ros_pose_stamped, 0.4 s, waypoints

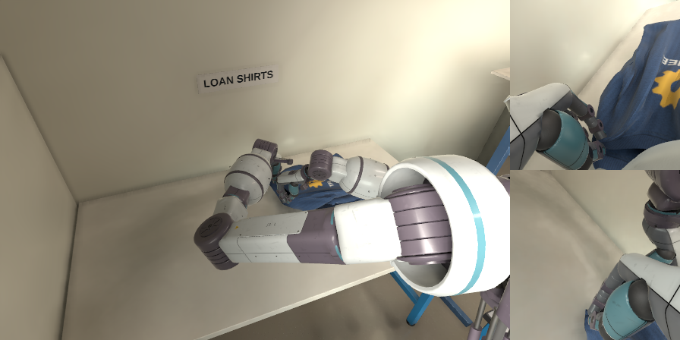R 604 298 82, 0 0 -100, 75 66 0, 0, tips 20 54 150, 26 66 153, 6 68 153. L 746 327 81, -1 0 -100, -94 33 1, 0, tips 26 -52 151, 36 -70 154, 6 -69 153. Base. Camera -295 546 959, 78 -10 -62, -13 -99 -1
right_pose: {position: {x: 0.6035, y: 0.2978, z: 0.0818}, orientation: {x: -0.410, y: -0.912, z: 0.000, w: 0.002}}
right_gripper: {position: 0.0000}
right_thumb: {thumb_x: 0.0200, thumb_y: 0.0539, thumb_z: 0.1504}
right_index: {index_x: 0.0260, index_y: 0.0660, index_z: 0.1528}
right_middle: {middle_x: 0.0062, middle_y: 0.0678, middle_z: 0.1530}
left_pose: {position: {x: 0.7458, y: 0.3275, z: 0.0806}, orientation: {x: 0.579, y: -0.815, z: -0.002, w: 0.005}}
left_gripper: {position: 0.0000}
left_thumb: {thumb_x: 0.0257, thumb_y: -0.0515, thumb_z: 0.1514}
left_index: {index_x: 0.0361, index_y: -0.0701, index_z: 0.1541}
left_middle: {middle_x: 0.0057, middle_y: -0.0688, middle_z: 0.1532}
base: {forward: 0.0000, left: 0.0000, turn_left: 0.000}

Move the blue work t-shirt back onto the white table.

right_pose: {position: {x: 0.5671, y: 0.4484, z: 0.0458}, orientation: {x: -0.410, y: -0.912, z: -0.002, w: -0.001}}
right_thumb: {thumb_x: 0.0259, thumb_y: 0.0828, thumb_z: 0.1363}
right_index: {index_x: 0.0289, index_y: 0.0467, index_z: 0.1436}
right_middle: {middle_x: 0.0061, middle_y: 0.0596, middle_z: 0.1488}
left_pose: {position: {x: 0.7104, y: 0.4778, z: 0.0438}, orientation: {x: 0.579, y: -0.815, z: -0.002, w: 0.006}}
left_thumb: {thumb_x: 0.0264, thumb_y: -0.0818, thumb_z: 0.1368}
left_index: {index_x: 0.0290, index_y: -0.0481, index_z: 0.1439}
left_middle: {middle_x: 0.0065, middle_y: -0.0589, middle_z: 0.1482}
base: {forward: -0.0001, left: 0.0000, turn_left: 0.000}
